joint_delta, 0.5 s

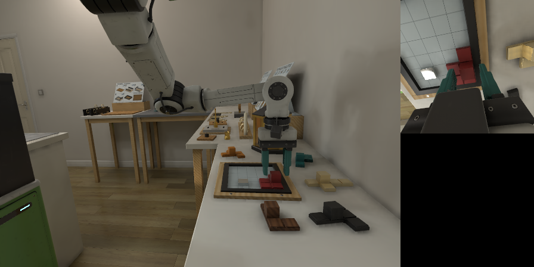R joints -98 53 96 107 -53 -95 -99, 647 214 49, 0 0 -100, 100 1 0, 47. Torso joints 569. Base. Camera 544 -391 296, -18 96 -22, 98 17 -5

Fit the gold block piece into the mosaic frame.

R648547389405449472481500 T501 B500500500
